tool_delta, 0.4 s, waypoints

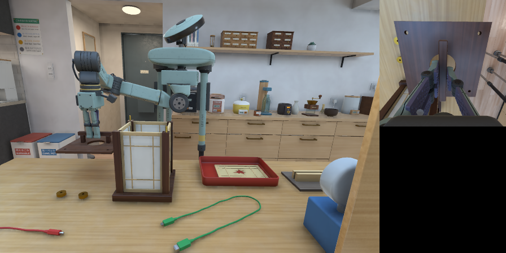R -340 199 677, 0 100 0, -2 0 100, 13. Base. Camera 1159, 1 24 97, 100 -3 0

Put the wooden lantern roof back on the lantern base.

R486477390500500500487 B500500500
